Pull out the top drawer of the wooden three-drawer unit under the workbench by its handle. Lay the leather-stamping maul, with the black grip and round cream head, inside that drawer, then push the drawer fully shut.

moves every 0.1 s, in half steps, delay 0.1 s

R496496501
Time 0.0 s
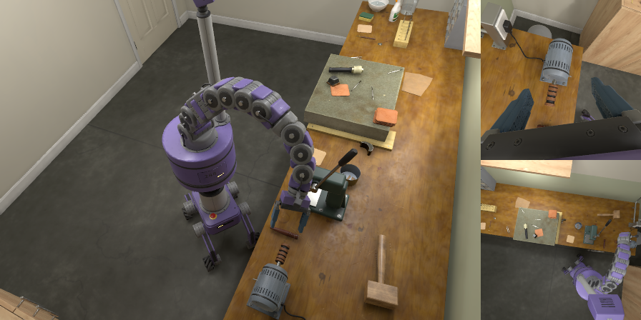C553 R511780374471578445405472510094e499697446

R489498497499504496500
R476502488500512492500
R458506479500520487500
R443508469501528481500
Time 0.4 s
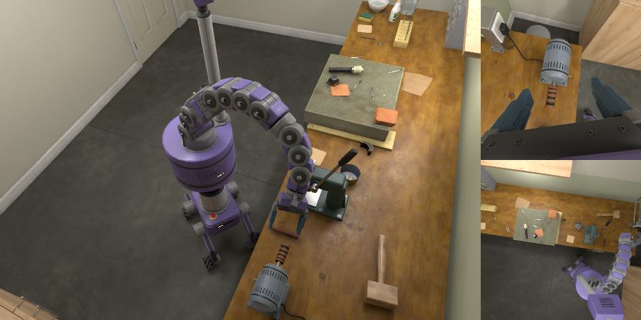C553 R508780372471580447404476516094e497697445

R431510464500534477500
R424510462498538478500
R424512460498540478500
R423512458498542478500
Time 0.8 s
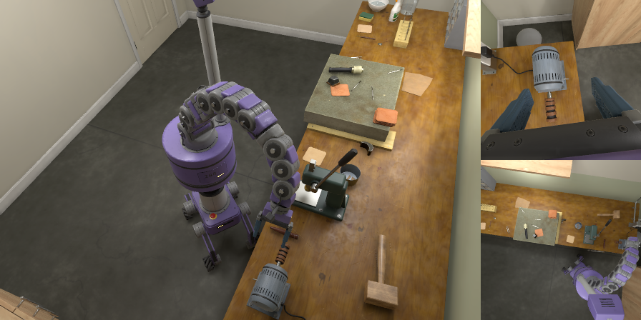C553 R493783363471584454409491541094e488696435

R424512460496544478500
R424512462494542479500
R422514462493542481500
R423514464493544481500
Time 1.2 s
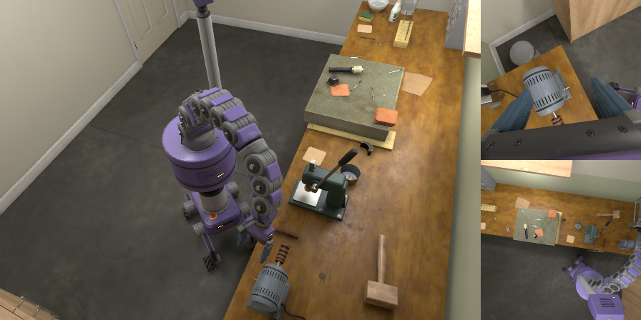C553 R477787354472588461427507568094e476697423

R423516466493544481500
R423516466493544483500
R422518468492544486500
R423520470492544486500
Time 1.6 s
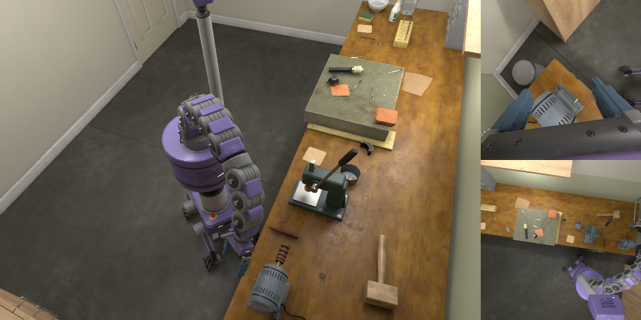C553 R461791346471590467457519588094e465700414

R423520472491544484500
R423520472490544486500
R422520477490546486500
R424522481490546486500
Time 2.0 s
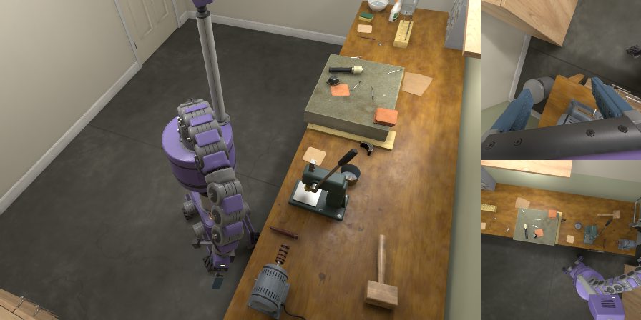C553 R444796339471591471491528596094e454704405

R424524482490544488500
R423528487488544489500
R422530491488544489500
R424528495490544488500
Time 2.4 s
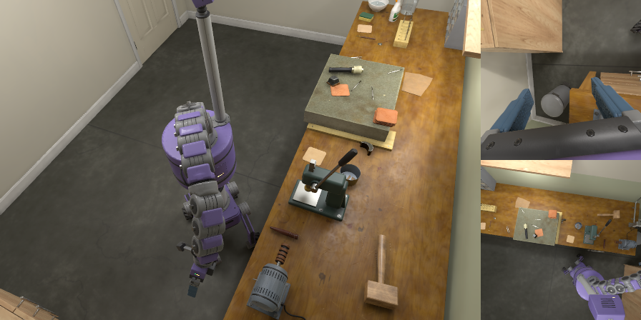C553 R428803335470592474527534590094e442709399

R425528499488544489500
R426530503488546489500
R426532509488546489500
R427534513489544491500
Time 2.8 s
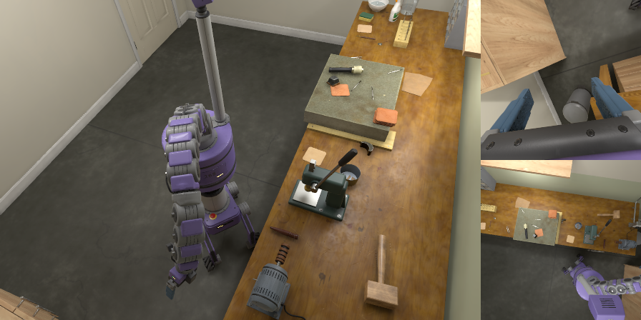C553 R411810335471593478560536572094e431714395

R428534519489544491500
R432536524486546489460
R433536528486544489460
R434534530486544489460
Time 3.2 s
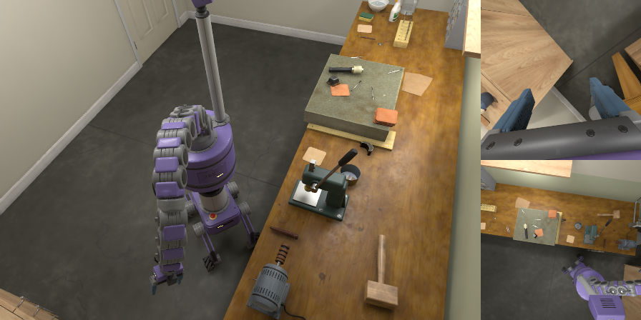C553 R395819338471593480583535543085e419718394

R435534535488544489460
R439534541488544487460
R440534544486544487463
R442532544486544489500
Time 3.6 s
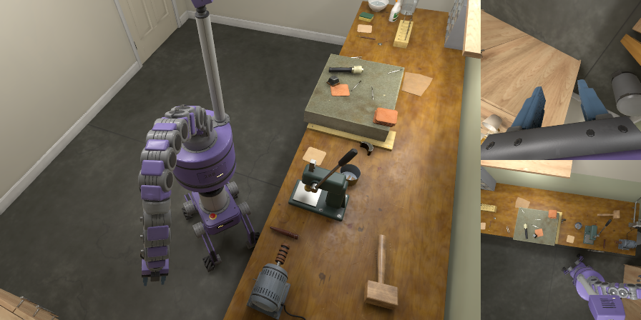C553 R381827346473594481595529509049e407722395

R444534545488544487500
R446536549487544485500
R446532549485544485500
R447532553486544487500
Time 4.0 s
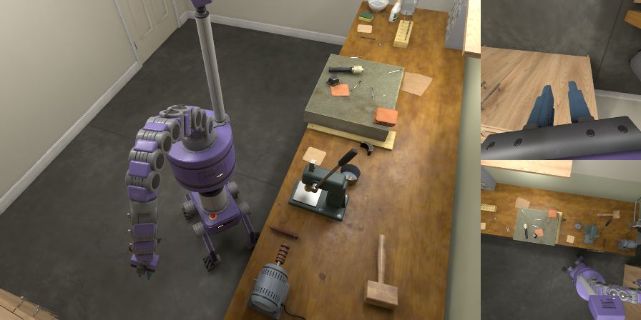C553 R368835356476595480595519474026e394725398

R449534552485542485500
R450532552485542484500
R450530552485542484500
R451532554485542484500
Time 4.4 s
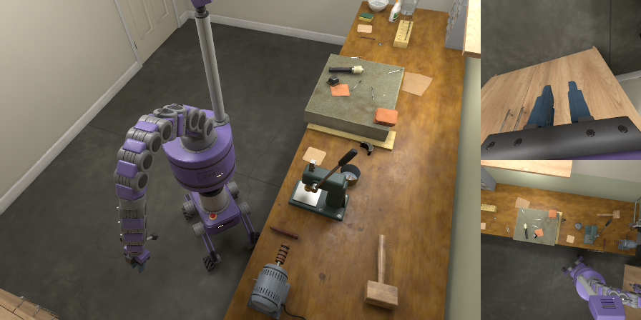C553 R356843366480595477582504443026e382729403

R452532556482540482500
R450530552480540483500
R454528549483538484500
R463526544485532485500
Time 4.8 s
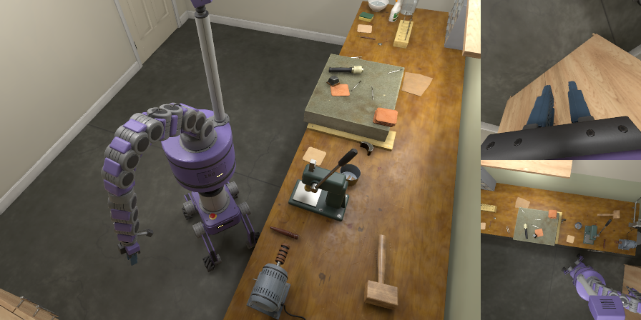C553 R345851377484594470559485421026e367735411

R471518536488524489500
R478510525491516492500
R490506515496508495500
hold
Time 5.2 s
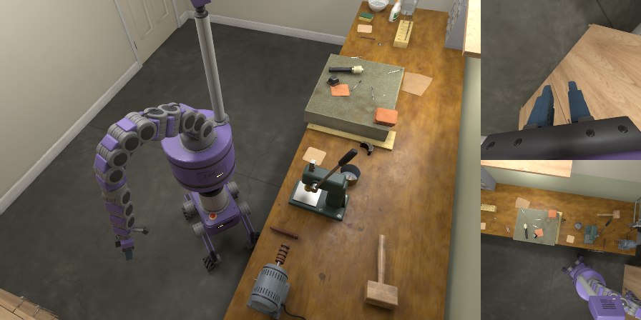C553 R339855384486593466544475414026e355740420

R501498504
hold
hold
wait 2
R501494504
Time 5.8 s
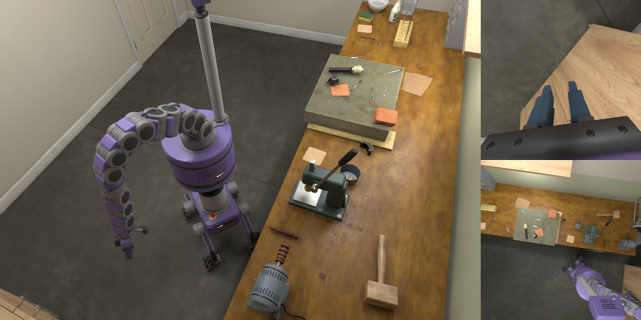C553 R339856384487593466544475414026e354740421

hold
hold
R502496501
hold
B500501501
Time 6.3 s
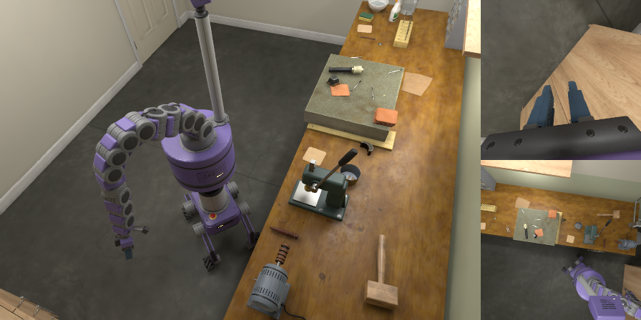C553 R339855384487593466544475414026e354740421

B498505507
R501496502 B495513518
B492523531
R507492504498500501500 B490532543
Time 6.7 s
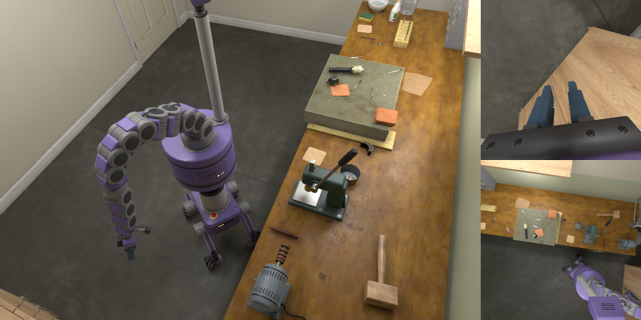C553 R343856384488593466546475415026e358740421

B487540553
B484545561
B482549568
B480552572
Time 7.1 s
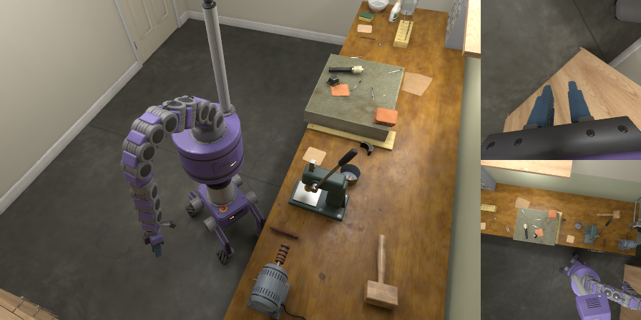C553 R376855387493593464559475423026e386739426

B479553575
B479554576
B480553574
B481550570
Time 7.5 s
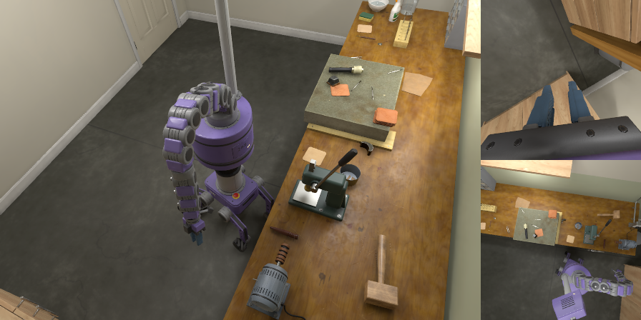C553 R422855399502593463574474438026e421739439

B483546564
B485541556
B488534546
B491526536
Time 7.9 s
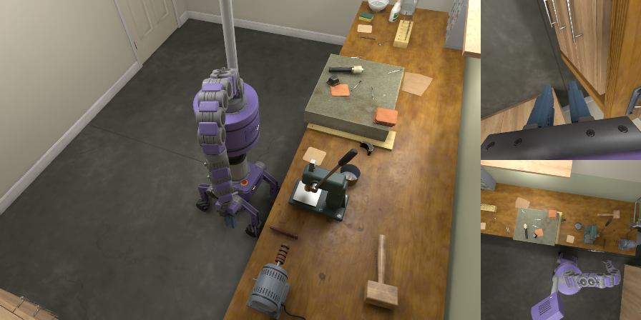C553 R459855419509593464585474454026e449740457

B494517524
B497508512
hold
hold
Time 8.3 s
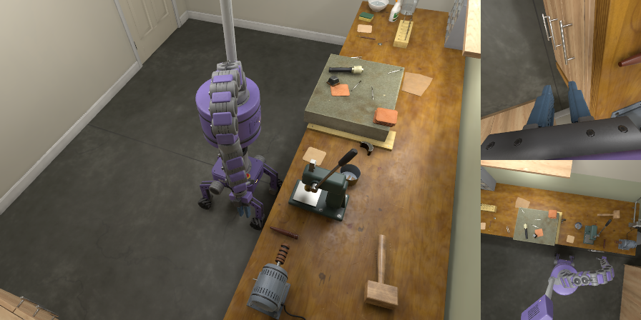C553 R472855429512593464588474461026e459740466

hold
hold
hold
R501496504
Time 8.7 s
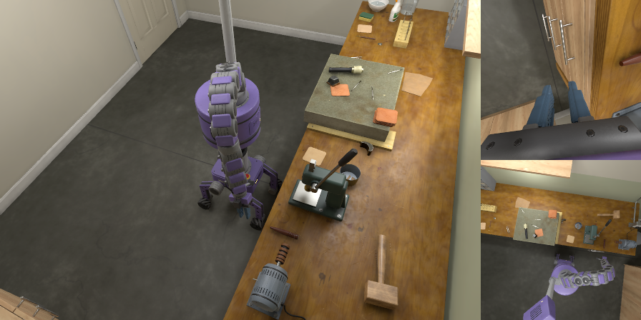C553 R471855428512593465588474461026e459740466

R501506504e500512500
R499522502e498528499
R499536502e498542499
R499546502e498552499
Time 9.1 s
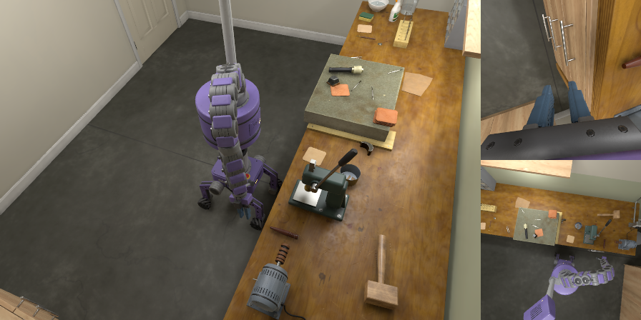C553 R472858428512593465588474461026e459743466

R499550502e499556496
R501548502e501554496
R501542502e499548498
R499540502e498546499
